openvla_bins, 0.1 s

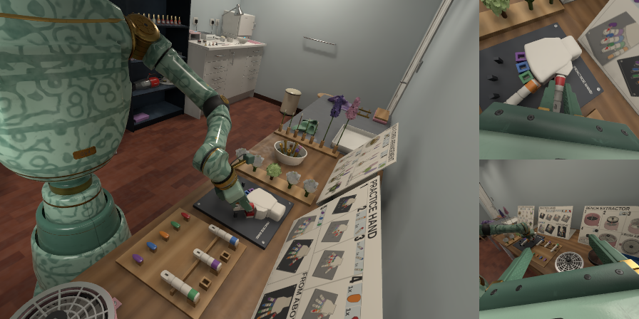R -435 17 227, 92 24 31, 15 51 -85, 110. L 20 135 757, 44 64 63, 29 56 -78, 17. Base. Camera 572, 18 -83 -53

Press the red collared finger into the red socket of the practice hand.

128 128 128 128 128 128 255 127 130 129 128 128 128 0 128 128 128
